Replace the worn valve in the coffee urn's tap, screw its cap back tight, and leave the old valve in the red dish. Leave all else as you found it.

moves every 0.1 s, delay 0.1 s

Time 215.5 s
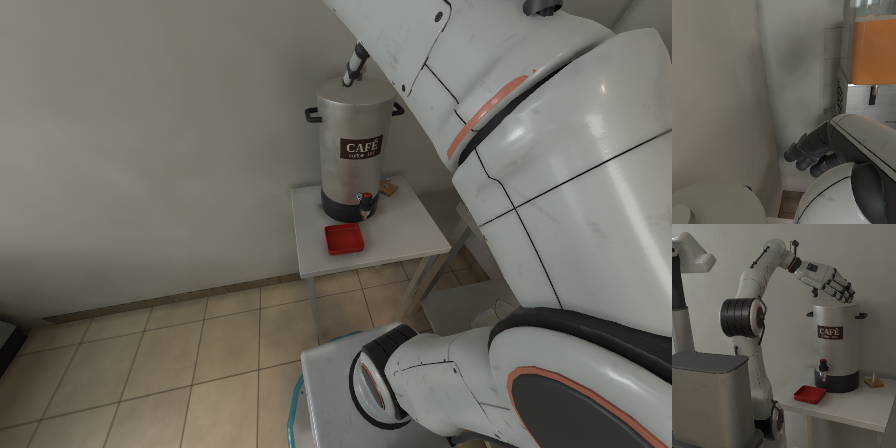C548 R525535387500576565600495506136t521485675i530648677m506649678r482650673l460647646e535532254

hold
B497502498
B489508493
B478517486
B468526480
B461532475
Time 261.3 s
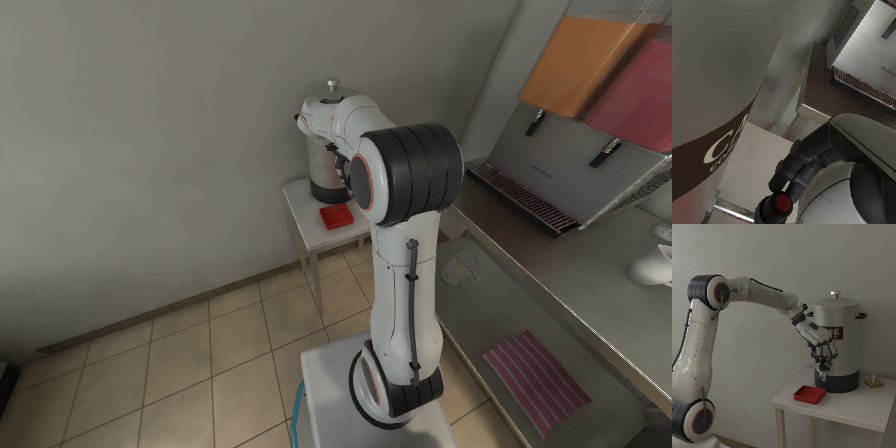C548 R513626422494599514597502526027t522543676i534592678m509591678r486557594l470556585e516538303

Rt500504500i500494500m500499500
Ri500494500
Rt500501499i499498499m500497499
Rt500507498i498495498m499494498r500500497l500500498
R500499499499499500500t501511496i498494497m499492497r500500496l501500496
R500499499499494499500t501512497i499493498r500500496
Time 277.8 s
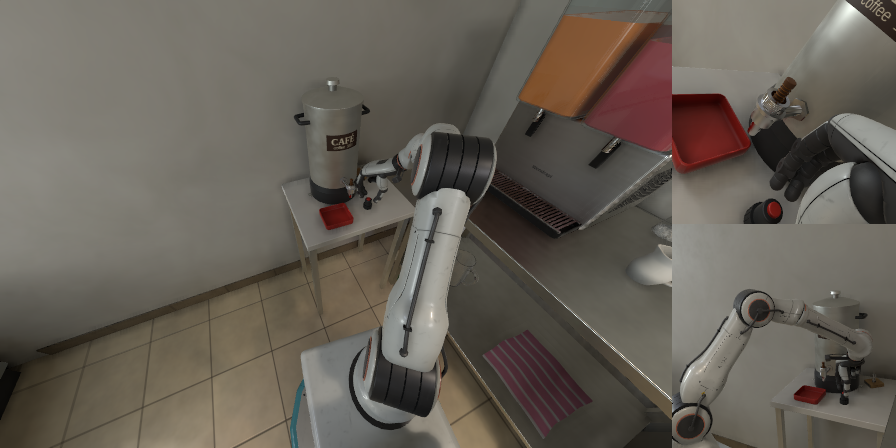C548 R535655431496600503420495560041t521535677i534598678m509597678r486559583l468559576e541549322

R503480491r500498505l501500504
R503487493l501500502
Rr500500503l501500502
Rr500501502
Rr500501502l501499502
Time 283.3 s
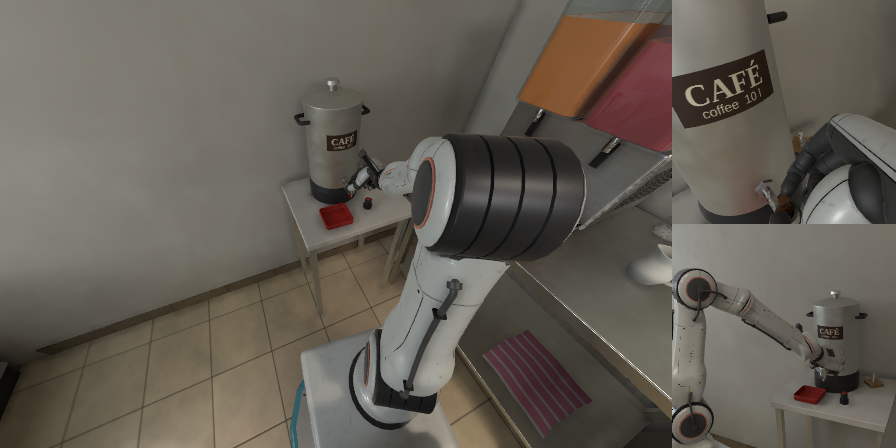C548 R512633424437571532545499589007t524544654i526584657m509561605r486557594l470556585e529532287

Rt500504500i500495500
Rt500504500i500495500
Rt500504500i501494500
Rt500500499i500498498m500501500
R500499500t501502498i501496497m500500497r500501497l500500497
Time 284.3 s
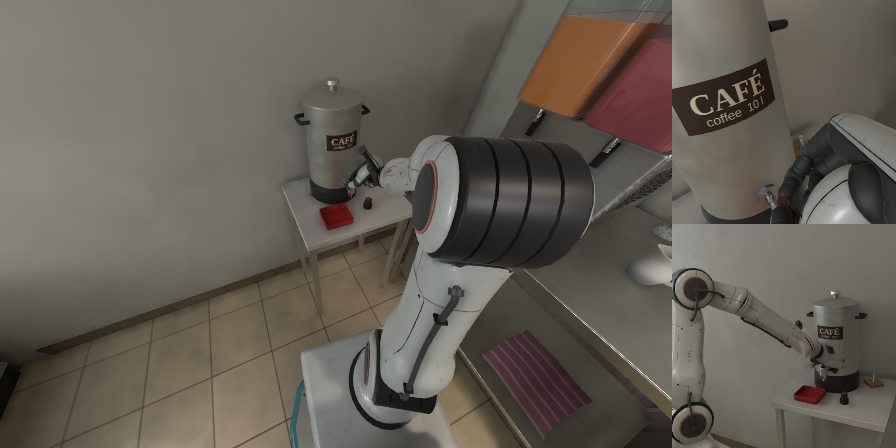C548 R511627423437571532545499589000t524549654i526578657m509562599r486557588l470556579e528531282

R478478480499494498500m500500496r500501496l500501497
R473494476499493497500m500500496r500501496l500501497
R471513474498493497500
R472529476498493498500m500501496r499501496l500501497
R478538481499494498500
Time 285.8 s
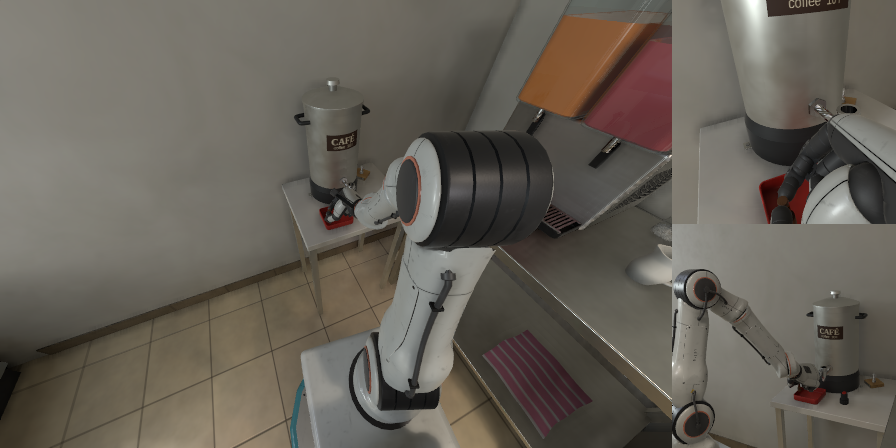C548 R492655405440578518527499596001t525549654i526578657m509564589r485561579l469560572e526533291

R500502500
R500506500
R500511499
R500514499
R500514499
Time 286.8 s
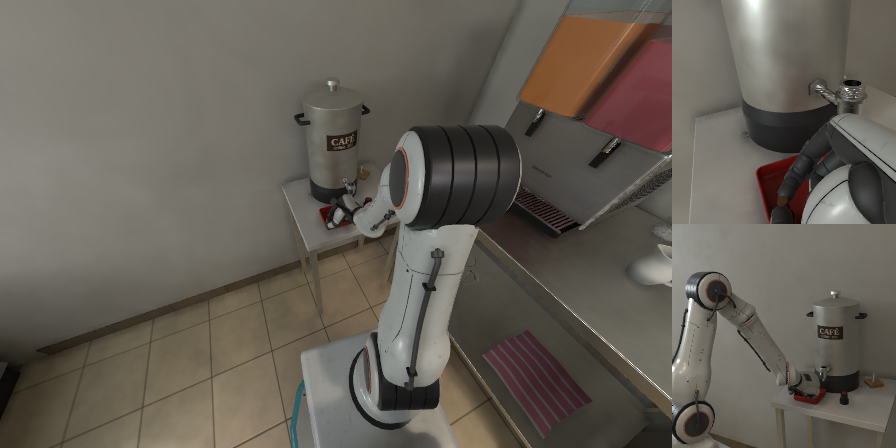C548 R491664406440578518527499596001t525549654i526578657m509564589r485561579l469560572e526535298

hold
R500500499500499500500t500502499i500498499
Rt499500500i500499500
R501499500500499500500t500499500i500501500
R501498500500499500500t500498500i500502500
R501493498500500500500t501498500i500503500
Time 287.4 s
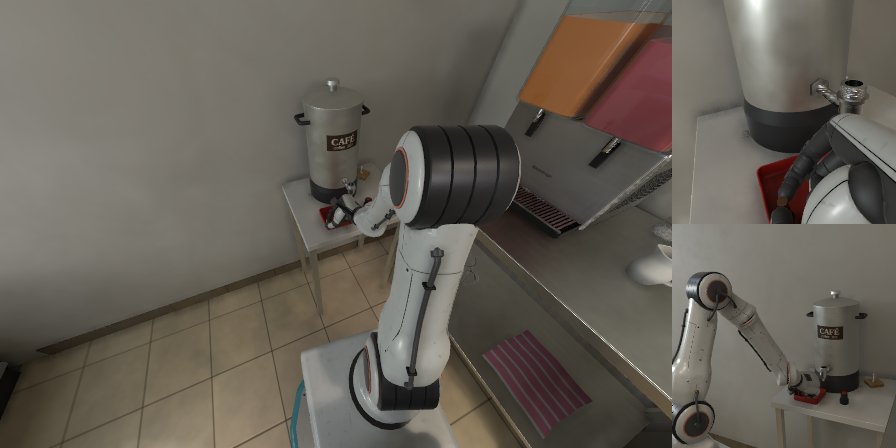C548 R491664406439578516525499597003t524547654i526579657m509564589r485561579l469560572e526535299

R502486495500502500500t501497500i500503500
R504473491501502501500t500492500i499511499m500498506r500497504l501497503
R506462487502501503500t499488500i498515499m500497510r501496505l500498504
R509453481503500504500i498514499m500497511r500497509l501497508
R510448477503500505500t499495500m500500509r500499505l501500505
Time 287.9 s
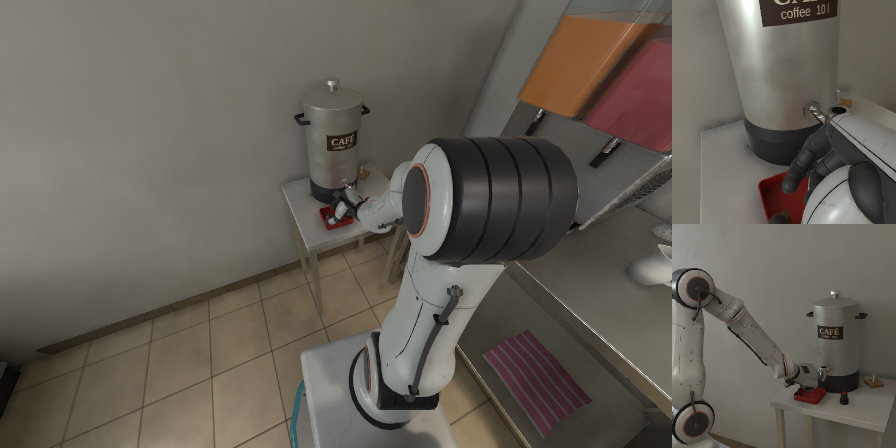C548 R493650401438576520528498596018t524538654i525592656m509562596r486558584l469557576e527532286

R512447476503499506500t500500501m500501506l501499503
R513452481503499505500m500501504r500500503l500500502
R516462494502499505500t500501500l500500502
R519475510501499505500r500500503l501500502
R524489529501499504500m500500501r500500503l501500502
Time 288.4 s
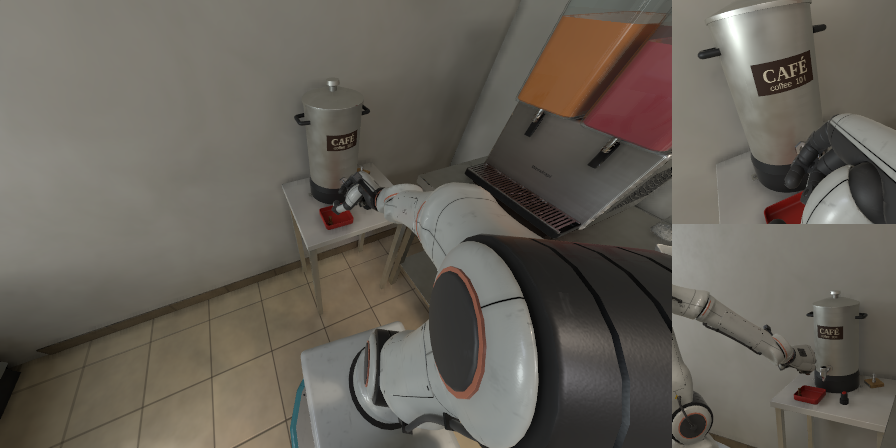C548 R502624395431568525529495596023t524536655i524597656m509562605r486557591l469556582e525531261

R527499542501499503500r500500503l501500502
R529505550500500503500l500500502
R530507553l500499502
R531508553501501502500
R530507552
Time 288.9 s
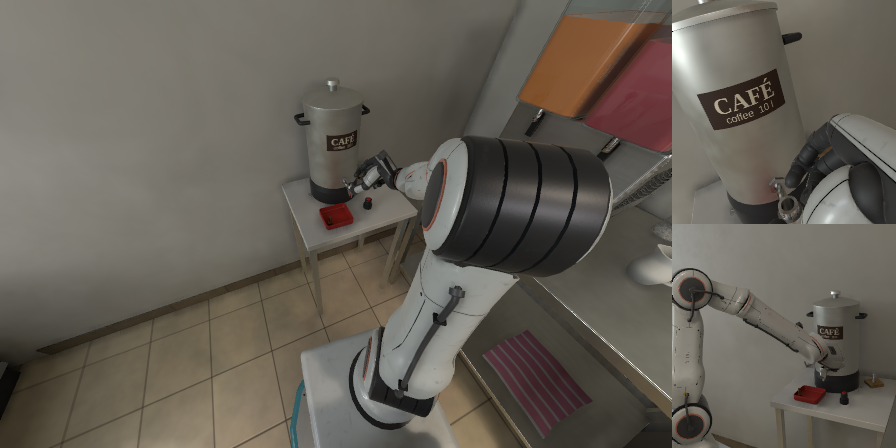C548 R517626421427565523527496596022t524536654i524597656m509562605r486557593l469555585e533533290

R531507554501502502500
R530507554
R528510552501502501500
R526513553501503500500
R522519552500503500500
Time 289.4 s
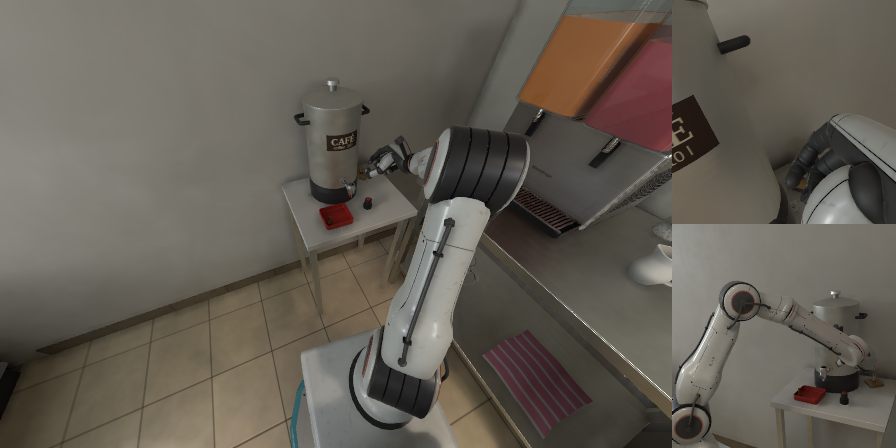C548 R533632450426563523528497596022t524536654i524597656m509562605r486557594l469555585e543546317

R519524551500503501500
R517528550500504501500
R515530550500504500500
R511531547
R507531543500504499500
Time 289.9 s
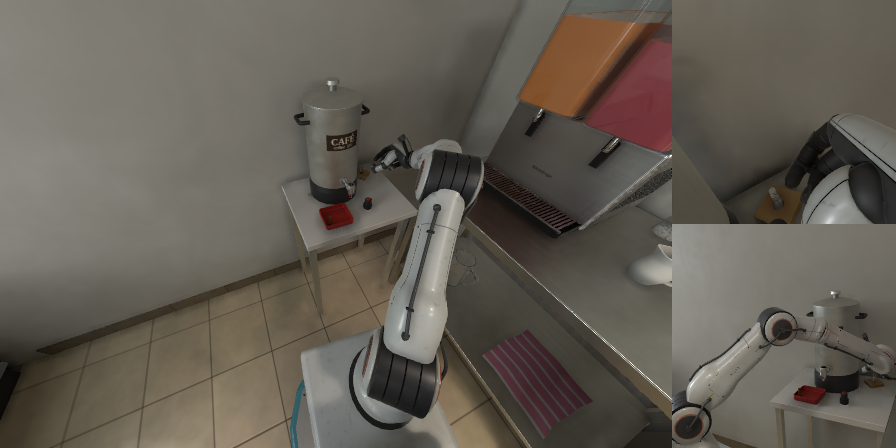C548 R542646475426563523530500596022t524536654i524597656m509562605r486557594l469555585e550564336

R500527534
R494523526
R491518516
R491511507501502500500
R494504502
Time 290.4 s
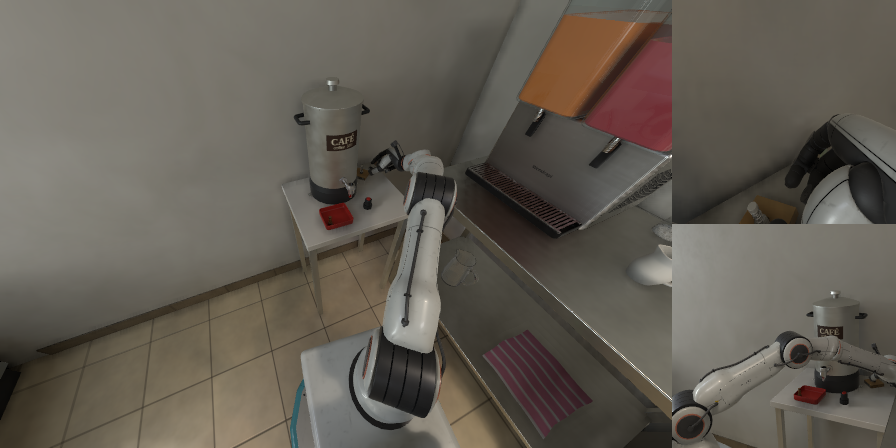C548 R541660489426563524532501595022t524536654i524597656m509562605r486557594l469555585e551585348

hold
hold
hold
hold
hold
R497499500t500505500i500496500
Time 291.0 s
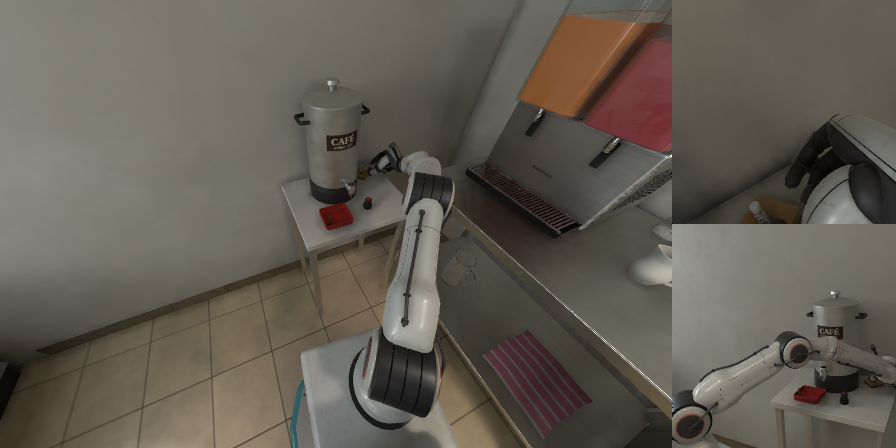C548 R540661489427563525533501594022t524536654i524597656m509562605r486557594l469555585e550585349

R494500500
R489502501i501496500
R485503502t501502500i501496500
R483503503501500500500i501496500
R484503503t500502500i500496500
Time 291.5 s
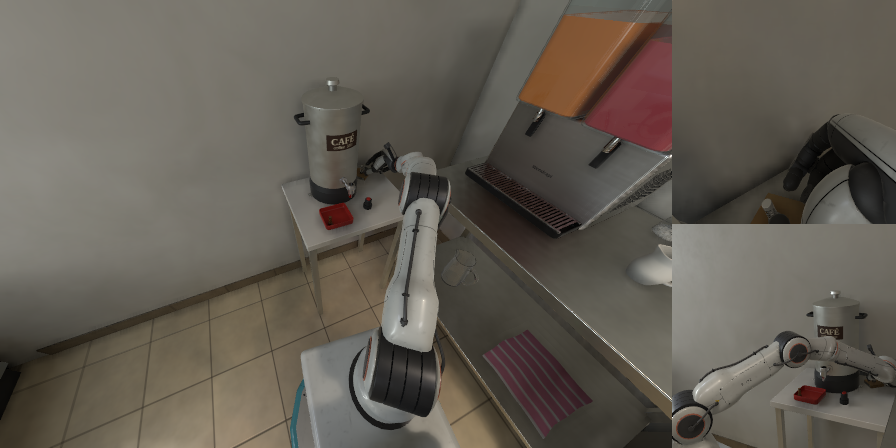C548 R534662491427563525533500594014t524541654i525591656m509562605r486557594l469555585e548586350

R488502502t500502500i500496500
R493500501t500503500i500496500
R497499500t500503500i500496500
Rt500503500i500496500
Rt500503500i501496500
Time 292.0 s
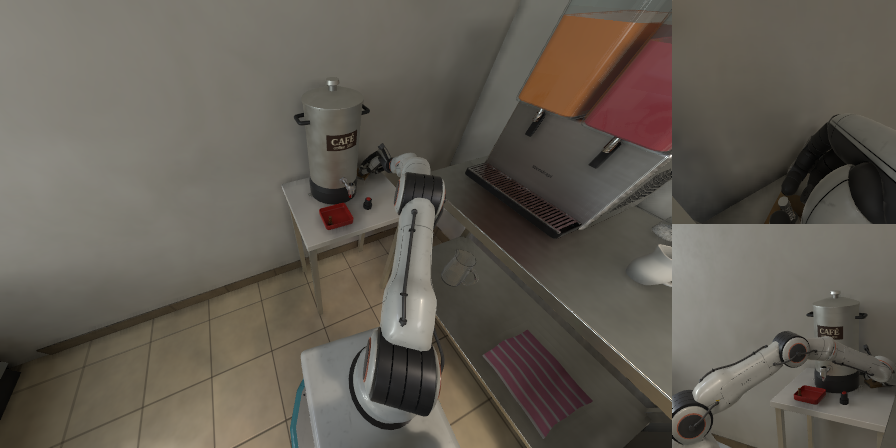C548 R530663492427563526533500594008t524545655i525586656m509562605r486557594l469555585e546586350

Rt500504500i501495500
Rt500504500i501495500
Rt500504500i500495500
Rt500504500i500495500
Rt500500499i500499500
R500498499t500501498i500498498m499500498r500500498l501501498
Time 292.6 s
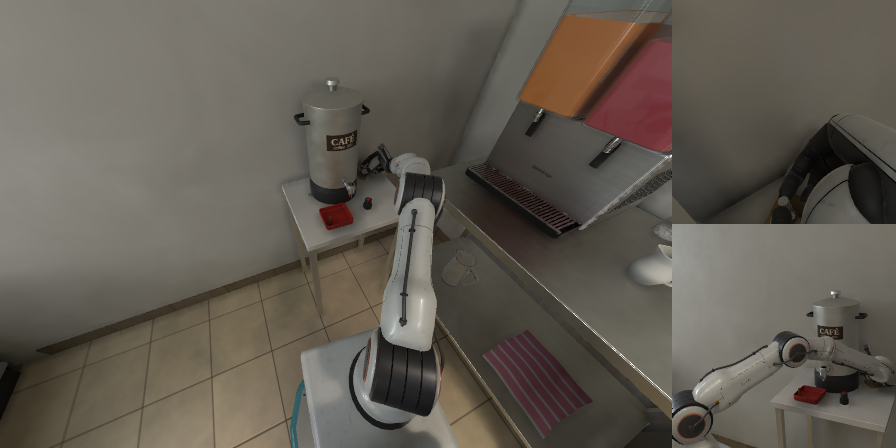C548 R530663492427563526533500594000t524550655i526580657m509562605r486557594l469555585e546586350

R500494498t501503497i501497497m500499495r500500496l501501496
R500488497t501504498r500500496
R502481491500501500500t501505499i501496499m500500495r500500496l501501496
R504476484500502500500t500504499m500500495r500500496l501501496
R507473474501502500500r500501496
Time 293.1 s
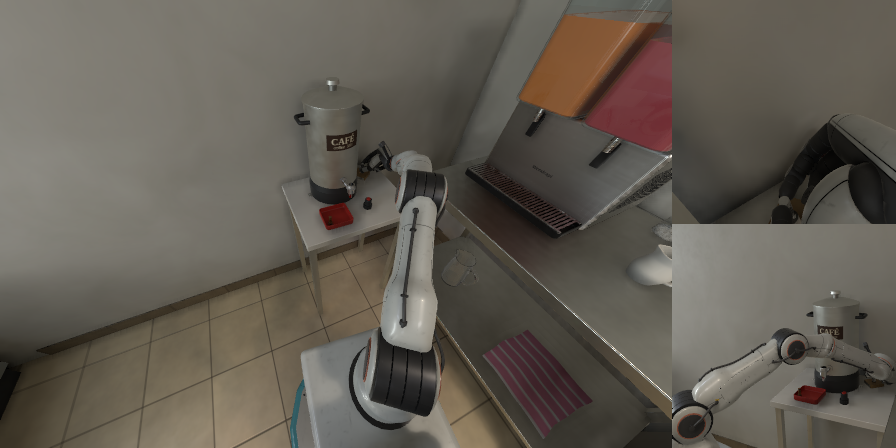C548 R531658489427563527534500594000t525550654i526579656m509562599r486557589l470557580e546578346

R508473465501503500500m500500496r500501496l500501497
R509474456500503501500m500500496r500501496l500501497
R507476451500503501500
R504477448500503500500m500500496r500501496l500501497
R499477445500502500500
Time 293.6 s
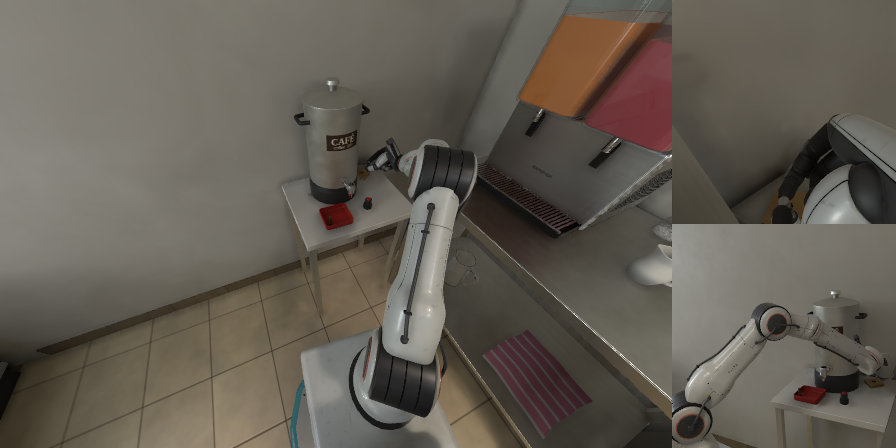C548 R535645471428561533541498591000t524550654i526579656m509562593r486558583l470558575e545558332

R495477445499502500500m500501497r499501497l500501497
R493478444499502500500m500502498r499502498
R491479446499501500500
R490480445498502500500
R488480447498502500500
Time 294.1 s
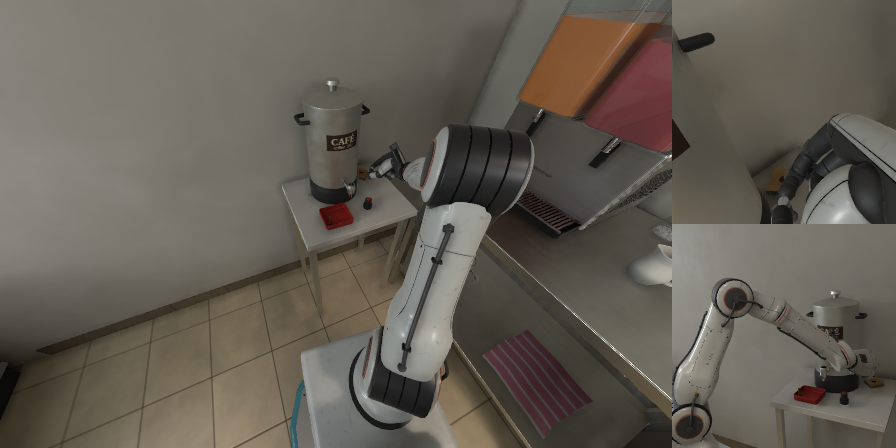C548 R533632439432562539548498587000t524550654i526579656m509563589r486560579l469559572e536536300

R485482449498502500500
R483486457498502500500
R484489465499502500500
R488493476499501500500
R492496486499500500500
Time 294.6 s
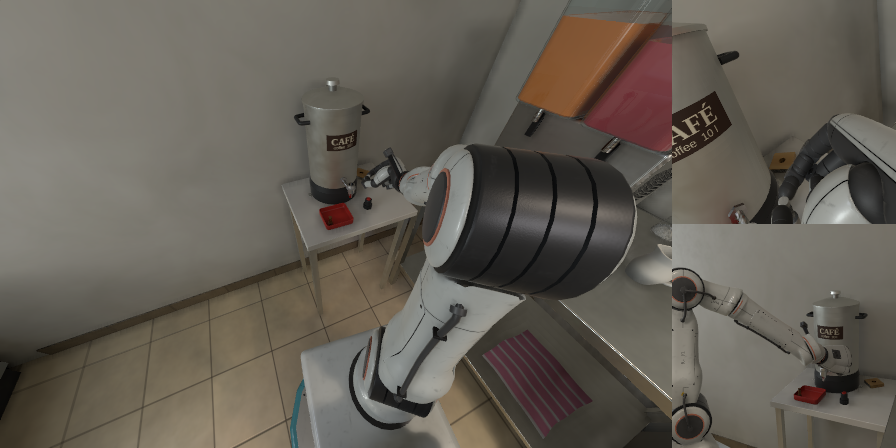C548 R525624417435562543555499584000t524550654i526579656m509564589r486560579l469559572e528531275

R496498494
R498499499499499500500
hold
R500500500
hold
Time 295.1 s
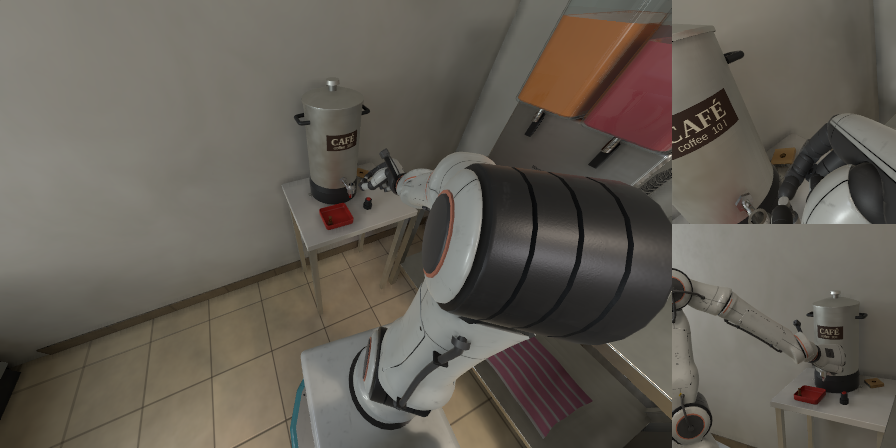C548 R524623414435563543555500584000t524550654i526579656m509564589r486560579l469559572e527531273

hold
R497499502
R494499504
R490499508501500500500
R486499512
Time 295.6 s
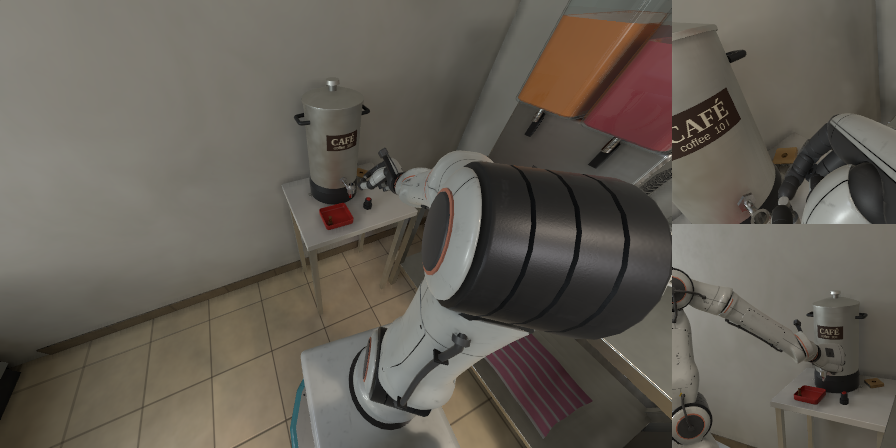C548 R522623416435563542554500584000t524550654i526579656m509564589r486560579l469559572e528531275

R482500514501500500500
R482501514
R486501511501500500500
R490501507
R495501503
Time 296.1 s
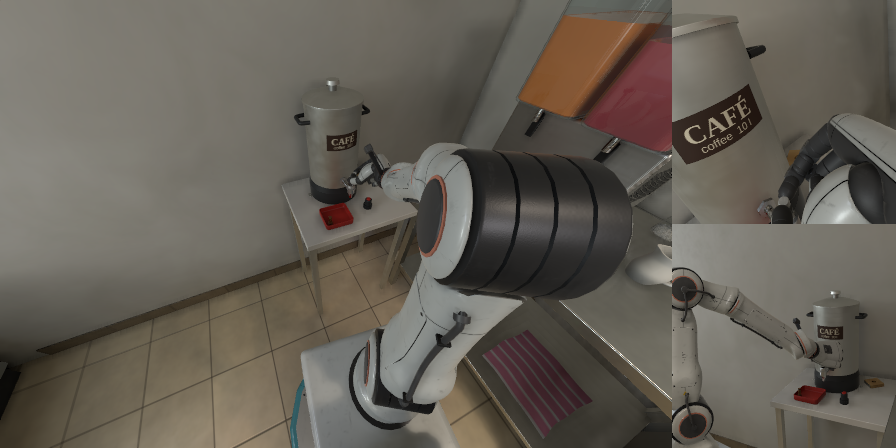C548 R514624422435563543554499584000t524550654i526579656m509564589r486560579l469559572e528531279

R498500501
hold
hold
hold
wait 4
R500500501
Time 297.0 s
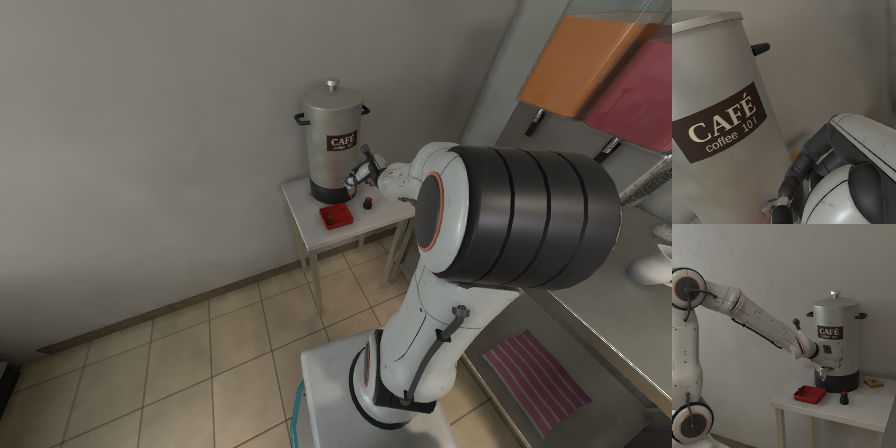C548 R512624424435562543554498584000t524550654i526579656m509564589r486560579l469559572e528531281

R500501502
R500502502
R500503501
R500502501
R499501501
